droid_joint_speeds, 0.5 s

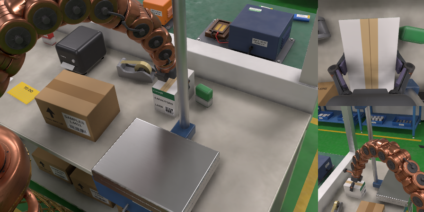R joints 25 18 1 20 12 11 -37, 653 -256 81, 29 0 -96, 0 -100 0, 88. Torso joints 592. Camera -128 -761 919, 56 42 -71, 53 -85 -8

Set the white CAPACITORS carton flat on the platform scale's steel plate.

[0.05, -0.15, 0.00, 0.06, -0.06, 0.07, 0.04, 0.18, 0.000]
